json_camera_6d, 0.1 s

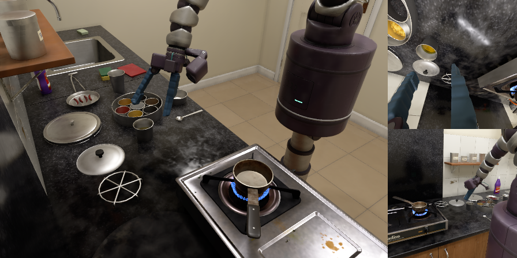R -99 -57 928, -21 96 20, 95 25 -17, 99. Camera 1485, 0 -81 -59
{"arm": {"position": [-0.099, -0.057, 0.928], "rotation": [0.211, -0.159, 0.964, 0.954, 0.246, -0.168], "gripper": 0.099}}

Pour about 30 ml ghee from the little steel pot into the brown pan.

{"arm": {"position": [-0.121, -0.060, 0.966], "rotation": [0.213, -0.173, 0.962, 0.953, 0.255, -0.165], "gripper": 0.099}}
